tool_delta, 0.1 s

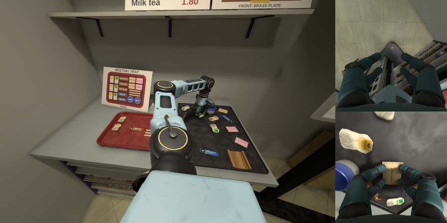R 222 475 615, 0 100 0, -86 0 -52, 26, tips 19 -18 131, 19 24 130, -19 22 130, -19 -21 130. L -247 247 -348, 0 100 -1, -63 0 78, 40, tips 19 28 131, 19 -28 131, -19 -28 131, -19 28 131. Base. Head -83 37. Camera 1317, 0 60 80, 100 0 0

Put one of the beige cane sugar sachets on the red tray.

R500500482500500500485t500503499i500495499m500496499r500503499 L500500500500500500501t500500500i500500501m500500501r500500501 B500500500
